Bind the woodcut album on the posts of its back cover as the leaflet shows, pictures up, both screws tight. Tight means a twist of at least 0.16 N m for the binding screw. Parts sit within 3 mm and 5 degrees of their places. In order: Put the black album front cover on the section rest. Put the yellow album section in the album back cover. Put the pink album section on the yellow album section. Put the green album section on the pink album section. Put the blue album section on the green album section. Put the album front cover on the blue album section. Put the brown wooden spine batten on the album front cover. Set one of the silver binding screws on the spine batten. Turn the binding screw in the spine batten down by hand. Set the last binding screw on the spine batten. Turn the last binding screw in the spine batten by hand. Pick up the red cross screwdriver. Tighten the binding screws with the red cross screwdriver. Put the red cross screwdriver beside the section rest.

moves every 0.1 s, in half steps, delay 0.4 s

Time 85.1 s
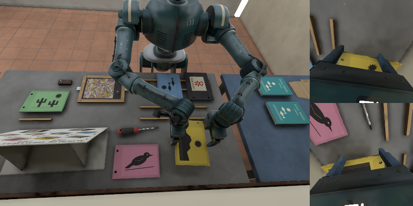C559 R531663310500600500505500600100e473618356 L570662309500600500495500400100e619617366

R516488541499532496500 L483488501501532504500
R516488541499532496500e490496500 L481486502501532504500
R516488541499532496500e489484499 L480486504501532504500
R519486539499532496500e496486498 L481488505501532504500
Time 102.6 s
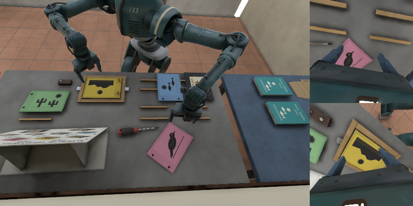C559 R425661386500600500566500576100e381615446 L542666326499600499600501492101e591598384

R473500530 L393500521484590500500
R473500530 L393500521483588498500
R473502530 L394500520482588497500
R473500530 L394498520481588495500
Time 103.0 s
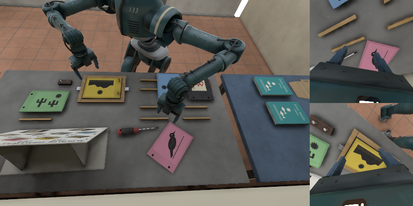C559 R419661392500600500566500576100e376616452 L522664331494600492578500437080e587602377

R474500529 L396500521481586492500
R476500530 L394500520477586491500e420540447
R474502532 L394500520477586491500e417532452
R473500530 L394498520475586489500
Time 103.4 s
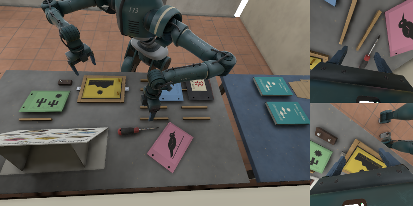C559 R414661399500600500565500576100e371616460 L499664336488598486522489403080e578611366

R473500530 L396500521474586488500
R473500530 L396500521473584486500
R473500530 L394498520472584484500
R474500532 L394498520470584483500
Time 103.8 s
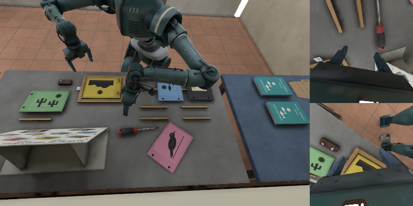C559 R408661406500600500565500576100e367617468 L476664340482596479458474413080e561619354

R476500530 L396498521469582481500e405496485
R474500529 L396498521466582481500e403488492
R473500530 L396498521465582480500
R474500529 L400498520467578478500
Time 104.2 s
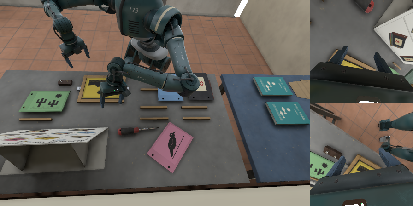C559 R402661412500600500566500576100e364617476 L454663345477593473413467462080e540625348

R476500528 L406498518469570479500
R482500520 L431498513476552483500
R489502512 L455498508484534490500
R495502507 L480500504492518496500
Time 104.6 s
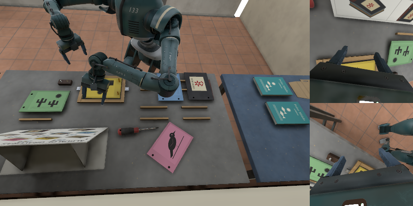C559 R397661419500600500565500576100e362617485 L431663350471590466406480527080e519623346

hold
L500500500
hold
hold
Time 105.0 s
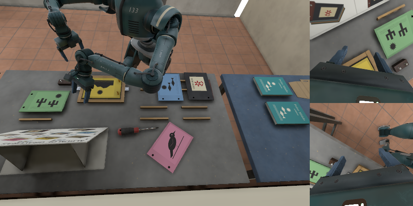C559 R393661423500600500566500576100e362617491 L416663354468587462423499564080e504620348

hold
L502500499
L503500500
hold
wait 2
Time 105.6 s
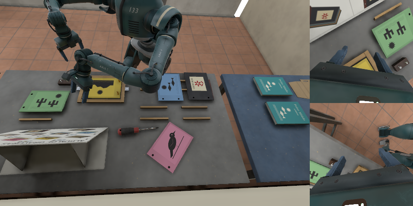C559 R393661424500600500566500576100e362617491 L415663354467586462425500566080e504620348

B500501503
B501502511
B503505523
B504509535
B505512546
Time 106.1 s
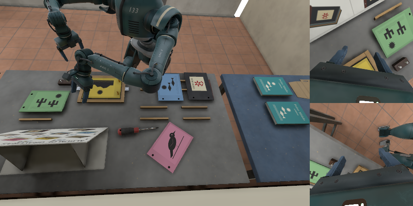C559 R393661424500600500566500576100e362617491 L415663354467586462425500566080e504620348

B506514555
B507515563
B508517570
B508519575
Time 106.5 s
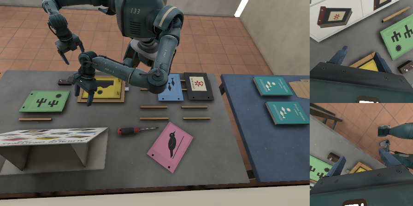C559 R397661416500600500561500579100e361617481 L423663347470586460421500561080e513620347

B508519577
B508519577
B508519577
B508518573
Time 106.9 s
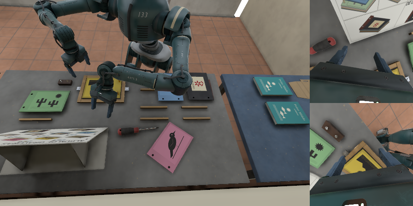C559 R411661393500600500545500589100e365617451 L450663331477586455411500546080e538620347

B507517568
B506515561
B506513553
B505510543
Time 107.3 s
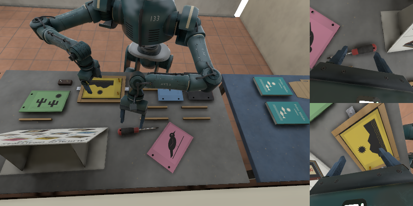C559 R436661369500600500523500597100e377617414 L488663317488586451403500524080e569620354

B504508532
B502505520
hold
hold
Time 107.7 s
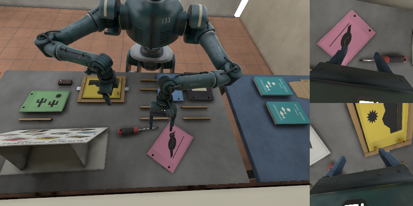C559 R459661354500600500505500600100e393617388 L520663313497586450400500505080e593620364

hold
hold
hold
hold
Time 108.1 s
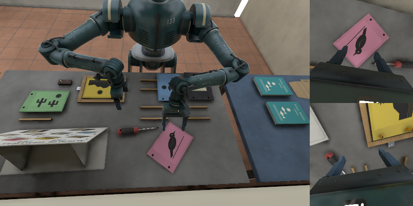C559 R468661350500600500498500600100e399617379 L531663313501586450400500499080e601620369

hold
R501500486 L503500485
R503500469 L505500468
R504500461 L504498461500498500500
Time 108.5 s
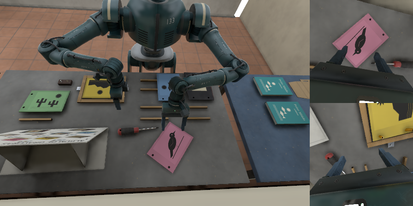C559 R467661350500600500498500600100e399617379 L531663313501586450400500499080e600620369

R505500465 L505498465
R502498480 L503498479
L501500492
R500500500
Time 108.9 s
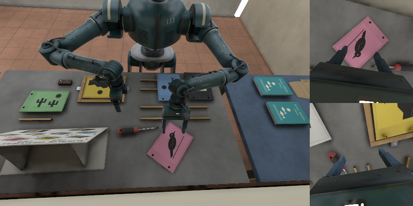C559 R468661346500600500498500600100e400617378 L531663309501587450400500499080e600620368

hold
L500502500
R500500500 L502510499
L503518495
L505532491
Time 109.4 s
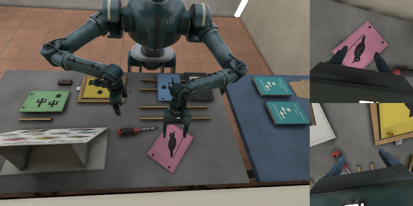C559 R468661342500600500498500600100e402617376 L532662305501586450400500498080e598619367

L506544485501498502500
L506550485
L506546485
L505538491
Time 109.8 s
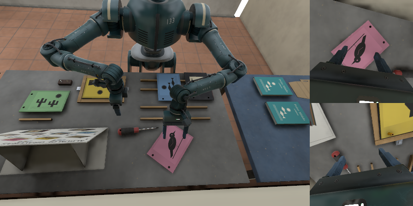C559 R468661342500600500498500600100e402617376 L532665304501586450400500498080e598620368

L503528495
L500520497
L499514498
L500510500
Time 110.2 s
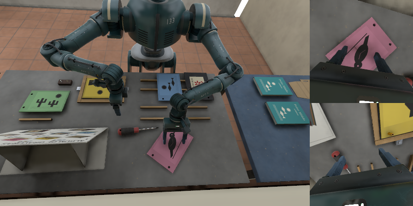C559 R468661342500600500498500600100e402617376 L533675301501587451400500497080e597625368

L501510502
hold
hold
hold
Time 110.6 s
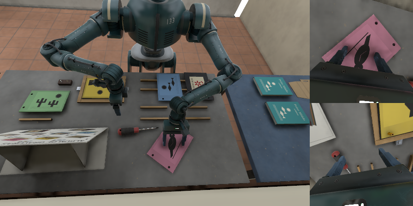C559 R468661342500600500498500600100e402617376 L533679300501587450400499497080e596627368

L501508502
L507508505
L513508510
L527508520
L534508526
L540508529
L538508528
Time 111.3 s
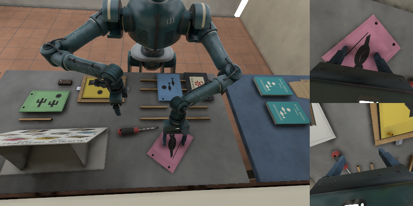C559 R468661342500600500498500600100e402617376 L533679300501586450400499497080e597627369

L531508521
L523508515
hold
hold
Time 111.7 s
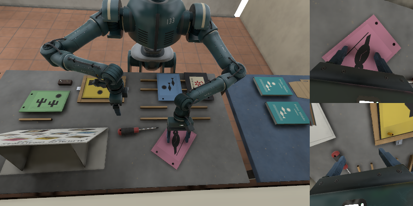C559 R468661342500600500498500600100e402617376 L539679305500586449400499497080e604627372

hold
L504504502
L504498502
L504486502
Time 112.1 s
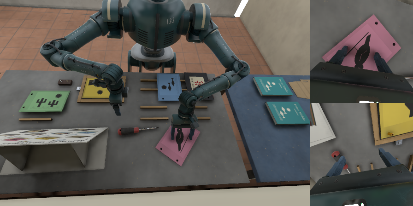C559 R468661342500600500498500600100e402617376 L544679308500586449400499497080e608627375

L501470502
R502500499 L500454500
R506500498 L502446499501496502520
R526502494500508500500 L509450498507490505500
R552502488500516500500 L517460496512480511500
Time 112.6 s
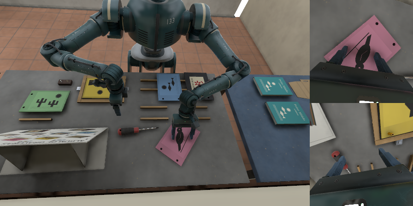C559 R468661342500600500498500600100e402617376 L544677308501587450400499497080e608626375

R583504481499524498500 L529478491520468518500
R606504475499532498500 L535492489525458521500
R618506473500534497500e601498450 L538498489529454520500
R621504473499534498500 L539500491531452519500
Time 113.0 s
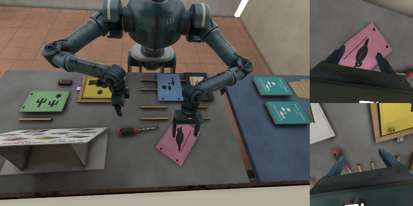C559 R472661341500600500502500600100e404617375 L545666308501588453400497492097e609622374

R619504472497536497500 L539498491528450516500
R618504473497536497500 L539498491529450513500
R613504474499534496500 L536498491528450508500
R607504476497532497500 L533498493528454506500e473486483
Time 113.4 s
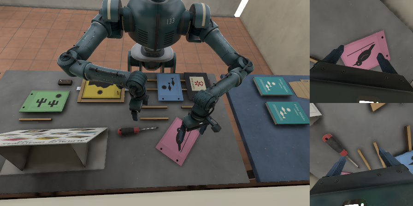C559 R494662336501600500525500597100e422618364 L553664305500596472409488460100e608621373

R582502479499524498500 L526498494521466503500e479484487
R552500488499516498500 L517498496511478501500
R525500492 L509500498506488501500
L502500499
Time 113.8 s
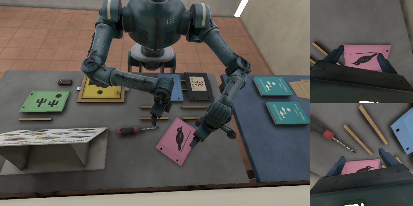C559 R519663330502600500549499587100e446618359 L561664303498600493431494428100e604620370

hold
hold
R502520499 L500520500499502498500
R503544497 L500544497
